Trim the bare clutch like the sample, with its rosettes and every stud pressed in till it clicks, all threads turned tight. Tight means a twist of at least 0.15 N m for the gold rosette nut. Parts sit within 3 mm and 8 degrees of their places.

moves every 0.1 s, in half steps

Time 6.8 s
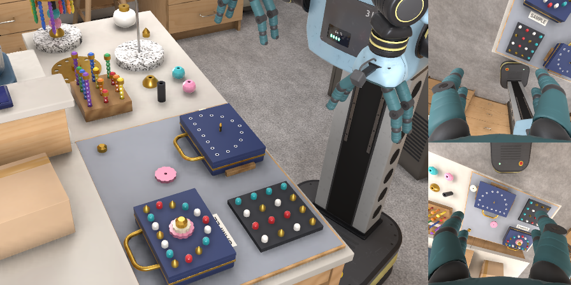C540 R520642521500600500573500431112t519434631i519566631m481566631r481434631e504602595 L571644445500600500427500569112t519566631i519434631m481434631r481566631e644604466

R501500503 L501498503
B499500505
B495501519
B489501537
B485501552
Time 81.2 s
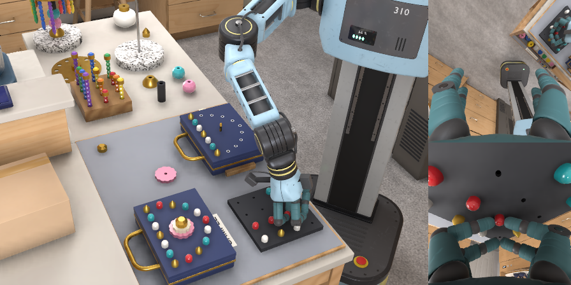C540 R551724456532594489534500594011t519486608i519514608m481507610r481493609e517659536 L621644449500600500409500543112t519566631i519434631m481434631r481566631e684604491

Rt500501500i500498500m500499499r500501499
Rt500503499i500496498m500498497r500502497
Rt500504498i500494497m500495495r500504495
hold
Rt500504498i500494497r500505497
hold
R501492503
R501482503
R501458503498498499500t500503499i500496498r500503498
R499432506t500501500i500498499m500498499r500501499
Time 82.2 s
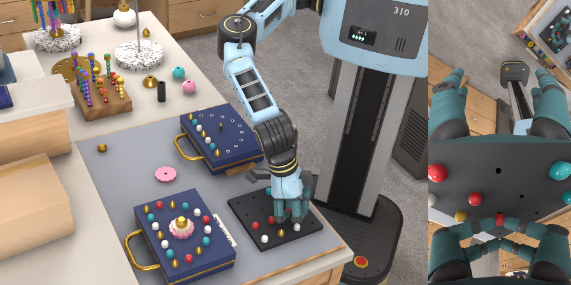C540 R551721456532594488534500594008t519488608i519512608m481506608r481494608e517658536 L621644449500600500409500543112t519566631i519434631m481434631r481566631e684604491

R491406518500496500500m500499500r500501500e478452511
R482396536501494498500
R463414567501488498500m500498499r500502499
R447444594501484498500t500502499i500496498m500497498r500503498
R434472615500480500500t500503498i500496497m500497497
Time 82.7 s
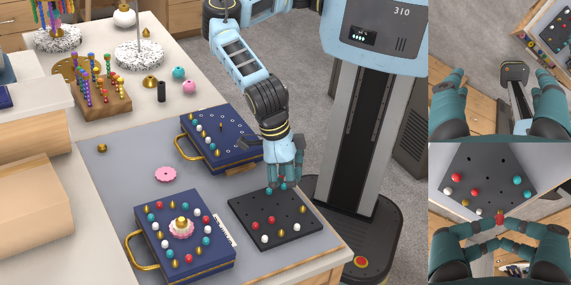C540 R546705464533594490529501596009t519488609i519513609m481507609r481494608e507649544 L621644449500600500409500543112t519566631i519434631m481434631r481566631e684604491

R430488623502480501500i500495497m500496497r500504497
R428496627503478499500m500496497
R428500627503478499500t500503498i500494497m500495497r500505497
R428500627503478499500t500504498
R429500625503478499500
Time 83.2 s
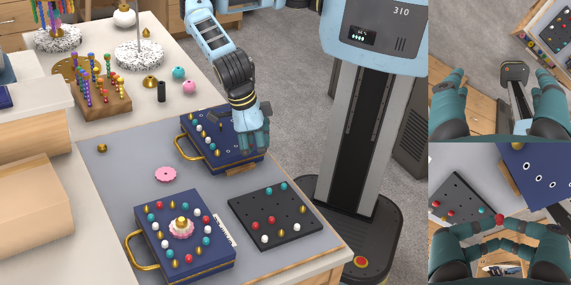C540 R530703492534594495513501599008t519488608i519512609m481506608r481494608e493649567 L621644449500600500409500543112t519566631i519434631m481434631r481566631e684604491

R429500625503478499500
R429500625503478499500
R428500627502480501500
R429500625502480501500
R429502625502480501500
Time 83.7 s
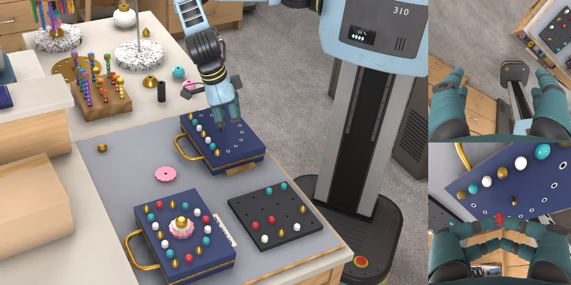C540 R514703517534594499499501600008t519488609i519512609m481506608r481494608e489649592 L621644449500600500409500543112t519566631i519434631m481434631r481566631e684604491

R432504623503478499500
R438516612503482499500
R447530594503486499500
R464542565
R481546537
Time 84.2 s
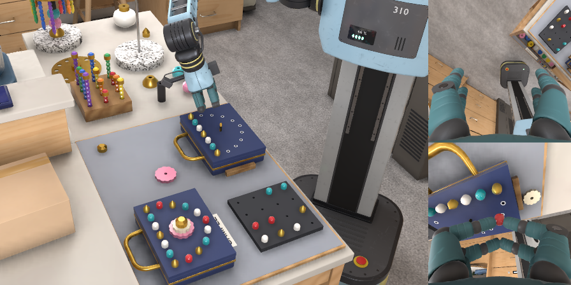C540 R503708536535594504489500599008t519488609i519512609m481506608r481494608e492649610 L621644449500600500409500543112t519566631i519434631m481434631r481566631e683604491

R494534517t500503498m500496497r500504497
Rt500502499i500497498m500498499r500502499
hold
hold
Rt500502499r500502499
hold
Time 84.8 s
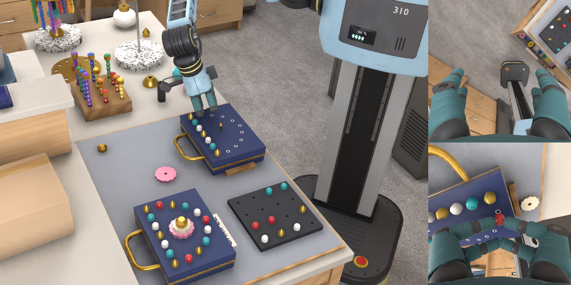C540 R502712538534594504488500599008t519488609i519512609m481506609r481494609e492650611 L621644449500600500410500543112t519566631i519434631m481434631r481566631e683604491

hold
hold
R503498499
R504498497
hold
hold
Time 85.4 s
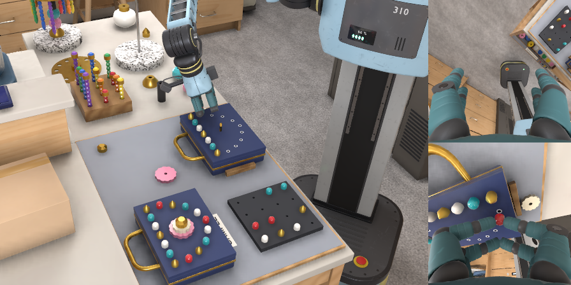C540 R502712537534594504488500599008t519488609i519512609m481506609r481494609e492650610 L621644449500600500409500543112t519566631i519434631m481434631r481566631e683604491

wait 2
R502504501
R502508501
R502514501
R502518501
R502514501
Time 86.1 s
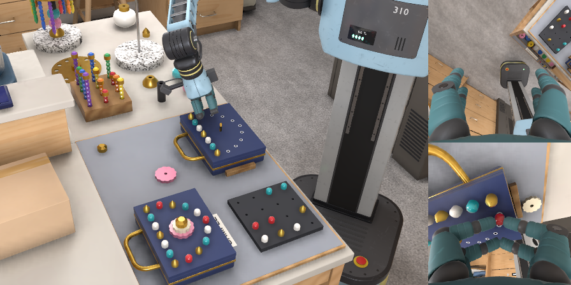C540 R502714537534594504488500599008t519488609i519512609m481506609r481494609e492650610 L621644449500600500409500543112t519566631i519434631m481434631r481566631e683604491

hold
hold
hold
Rt500505496i500492494m500493494r500507494
R501498503t500510492i500485488m500486488r500514488
Rt500513489i500481483m500482482r500517483
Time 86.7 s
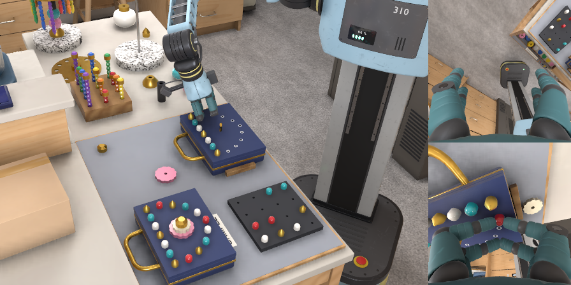C540 R502715537534594504488500599006t519489608i519511608m481505608r481495608e492650610 L621644449500600500409500543112t519566631i519434631m481434631r481566631e683604491

R501500503t500510493i500485488m500486488r500514488
R502516501t500508495i500487491m500488490r500512490
R502532501i500487490
R501534503t500509494i500486489m500487488r500513488
Rt500511492i500483486m500484485r500516485
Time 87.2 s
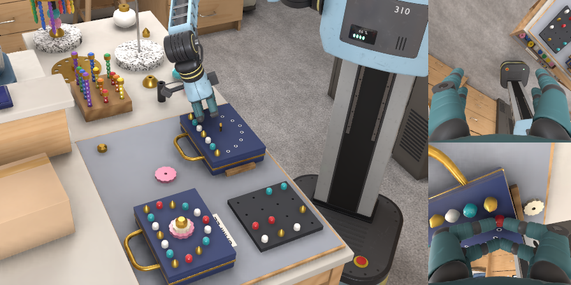C540 R503716537533594504489500599006t519489606i519511606m481505608r481495608e492650610 L622644449500600500410500543112t519566631i519434631m481434631r481566631e683604491

R499526502501500498500t500512492i500481485m500482482r500518482
Rt500514490i500479483m500480478r500519479
Rt500515489i500478481m500479475r500521476
Rt500516487i500476478m500478472r500522473
R498516504t500509494i500486490m500486487r500514487
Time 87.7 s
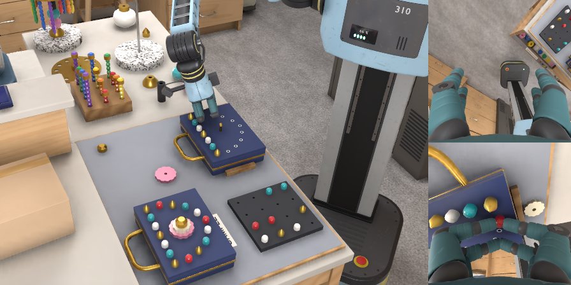C540 R502716537531595503489501599005t518490605i519511605m481505608r481496607e492650610 L622644449500600500409500543112t519566631i519434631m481434631r481566631e683604491

R498502504t500499500i500501500m500501500r500499500
R499482502t500498500i500502500m500502500r500498500
R502460501t500496500i500504500m500504500r500496500
R516446481500502496500t500492501i500507501m500512500r500488500
R543444452499506497500t500494502i500507503
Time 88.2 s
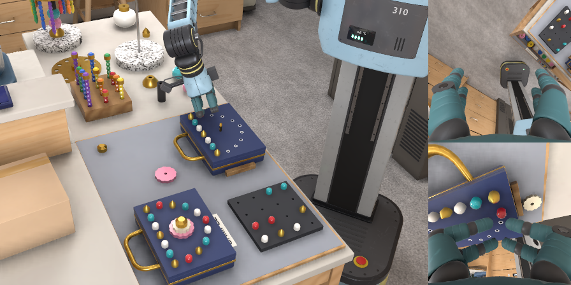C540 R503711535534594503489500599018t518482607i519517606m481513609r481488608e492650610 L621644449500600500410500543112t519566631i519434631m481434631r481566631e683604491

R565458421501510498500i500503503r500491501e482494430 Le498498499
R578476401500514500500t500499502r500495501
R580490393500518500500i500500501m500502500
R584496390500520500500i500500501
R585498391498520499500
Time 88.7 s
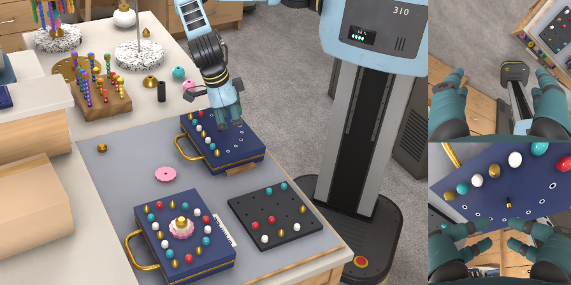C540 R519706515534594501500499600023t518480609i519519608m481519609r481481609e489650593 L621644449500600500410500543112t519566631i519434631m481434631r481566631e683604491

R586498389498520499500
R586500389498522499500e515500384
R585500388498522499500
R585500388497522501500
R585500388497522501500
